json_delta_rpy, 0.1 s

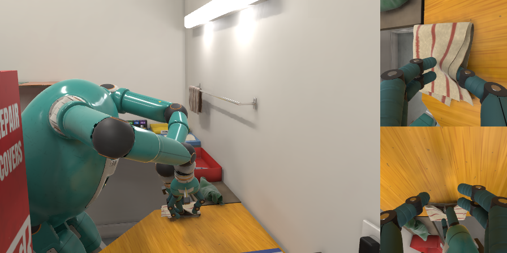R 408 -186 785, 2 39 -92, -99 -12 -8, 40, tips 0 -29 146, 12 28 147, -12 28 146. L 388 -32 737, 18 54 -82, 18 -84 -51, 21, tips 0 20 146, 12 -18 147, -12 -18 146. Base. Camera 410 -1317 1276, 1 98 -18, 100 -1 0

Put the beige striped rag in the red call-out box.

{"left": {"position": {"x": 0.4, "y": -4.8, "z": 1.8}, "rotation": {"roll": -1.2, "pitch": 0.1, "yaw": 0.0}}}
